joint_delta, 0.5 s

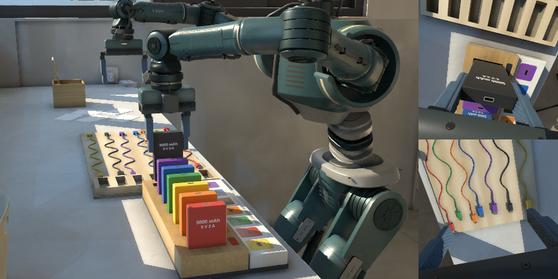R joints 122 58 -118 80 -68 91 -73, 496 -387 187, 0 11 -99, 100 2 1, 110. L joints 112 42 -110 98 -74 83 -37, 473 201 131, -1 0 -100, -100 -1 1, 62. Torso joints 379. Base. Camera 675 1311 431, -25 -94 -25, -97 25 1

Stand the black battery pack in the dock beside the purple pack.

R499499500499500500499500 L479507492510475472509490 B500500500
